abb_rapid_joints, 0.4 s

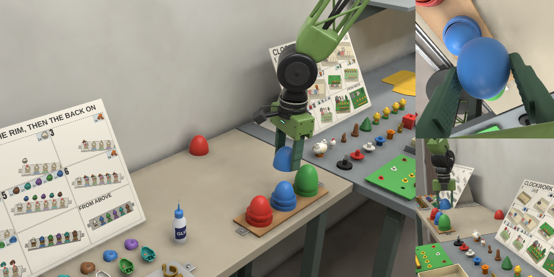R joints -3 27 125 0 28 -35, 667 36 106, 0 0 -100, 62 -78 0, 57. Torso joints 555. Base. Camera 636 1064 699, 19 -86 -47, -97 -22 1
MoveAbsJ [-3.4,26.5,125.4,-0.2,27.9,-35.1], vmax, fine, tool0;
g_MoveTo 56.6;
Set_torso [555.0];
Set_base [0.0,0.0,0.0];

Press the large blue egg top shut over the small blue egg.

MoveAbsJ [-6.2,26.8,125.7,0.4,27.4,-47.1], vmax, fine, tool0;
g_MoveTo 46.9;
Set_base [0.1,0.1,0.0];
